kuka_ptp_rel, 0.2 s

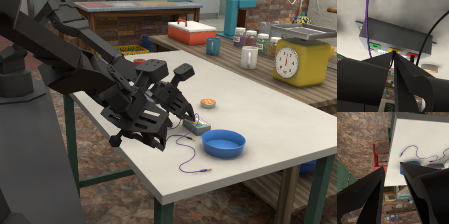R joints 50 -15 137 -39 28 52, 331 -243 149, 59 24 -77, -45 89 -7, 22. L joints 50 49 68 -59 48 93, 559 82 44, 76 9 -64, -12 99 -1, 4. Camera 102 -871 494, 34 86 -38, 93 -36 3

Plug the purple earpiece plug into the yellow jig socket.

L: PTP_REL {A1 0.00, A2 0.05, A3 0.00, A4 0.22, A5 0.04, A6 -0.01}
L: GRIP(15.6)
